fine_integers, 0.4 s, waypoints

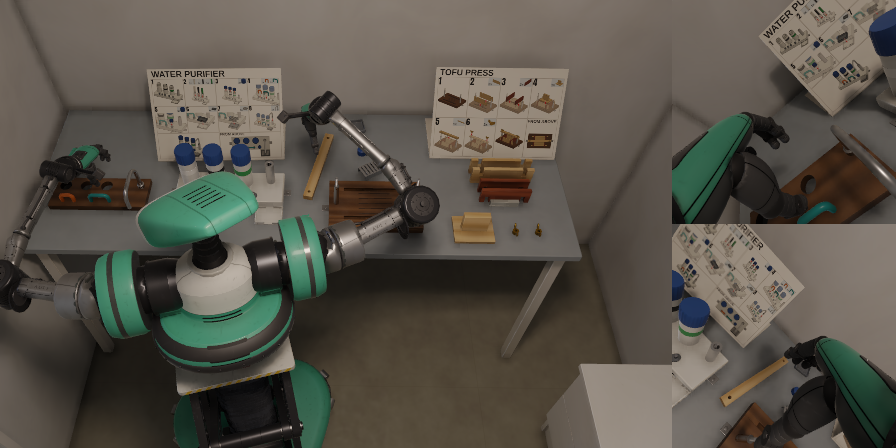R 462 -317 306, 0 0 -100, 100 1 0, 96, tips 15 -12 123, 21 106 124, 4 106 125, -13 107 122, -28 104 102. L 619 293 150, 24 -9 -97, -89 37 -26, 68, tips 15 -5 125, 24 -88 126, 6 -88 125, -10 -41 66, -21 -39 59. Base. Camera -725 -74 1533, 57 -15 -80, -25 -97 1
46186,-31667,30597,22121,22298,-17,9600,1500,-1207,12306,2109,10569,12422,398,10636,12531,-1252,10673,12161,-2813,10439,10221,61889,29256,15031,-16539,24701,-3136,6827,1510,-504,12458,2417,-8819,12578,594,-8842,12521,-1019,-4062,6561,-2143,-3899,5927,0,0,0

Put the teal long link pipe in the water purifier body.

46202,-31711,30601,22116,22292,-22,9600,1492,-1200,12307,2112,10562,12425,393,10631,12533,-1256,10666,12164,-2816,10434,10224,61710,32982,10437,-17575,23573,-3687,6825,1493,-510,12459,2409,-8765,12574,599,-8857,12523,-1023,-4062,6517,-2072,-3913,5888,3,-6,-3
